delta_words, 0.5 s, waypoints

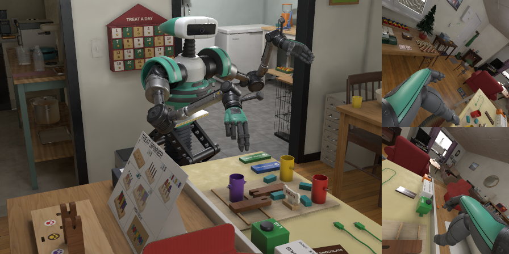R 165 539 1371, 5 95 -30, 3 -31 -95, 72, tips 15 3 124, 24 90 126, 6 90 126, -10 40 66, -22 39 60. L 509 358 2065, -4 37 -93, -99 -13 -1, 96, tips 15 12 123, 21 -106 124, 4 -106 125, -13 -107 122, -28 -104 102. Base. Camera 1592, 0 32 95, 100 1 0

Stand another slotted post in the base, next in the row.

R right 51 down 164 away 19 tipaway 7 ccw 17 tipleft 24t500501500i500500500m500500500r500500500l501500500 L right 0 B500500500
